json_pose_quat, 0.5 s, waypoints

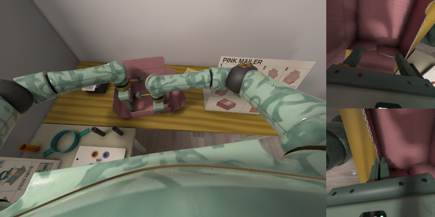R 402 -24 838, 0 0 -100, 100 0 0, 2. L 467 126 859, -3 0 -100, -100 0 3, 82. Base. Head -8 62. Camera 119 -9 1378, 47 -7 -88, -14 -99 0
{"right": {"position": [0.402, -0.024, 0.838], "rotation": [0.002, 0.707, 0.707, 0.000], "gripper": 0.002}, "left": {"position": [0.467, 0.126, 0.859], "rotation": [0.011, 0.708, -0.706, -0.009], "gripper": 0.082}, "base": [0.000, 0.000, 0.000], "head": [-0.141, 1.081]}

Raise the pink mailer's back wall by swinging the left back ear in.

{"right": {"position": [0.405, -0.024, 0.836], "rotation": [0.000, 0.715, 0.699, 0.000], "gripper": 0.000}, "left": {"position": [0.465, 0.130, 0.848], "rotation": [0.011, 0.718, -0.696, -0.007], "gripper": 0.083}, "base": [0.001, 0.000, 0.001]}
